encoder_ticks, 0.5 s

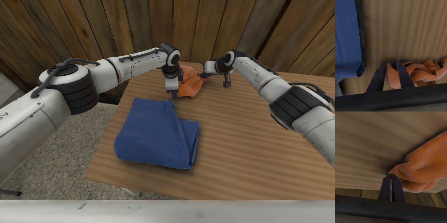R joints 65 12 -58 24 69 -42 -2, 765 -193 779, 56 25 -79, -14 97 20, 5. L joints 76 -5 -93 39 78 -63 -44, 625 -36 790, 23 -14 -96, 97 1 23, 32. Torso joints 355. Base. Head 0 55. Camera 141 0 1314, 58 0 -81, 0 -100 0
2784,2180,1393,2324,2836,1571,2024,5,2911,1989,993,2489,2936,1327,1551,32,355,0,0,2048,2049,2669

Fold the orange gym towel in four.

2786,2171,1396,2304,2841,1575,2008,3,2910,1981,997,2472,2942,1323,1539,24,355,0,0,2048,2049,2669
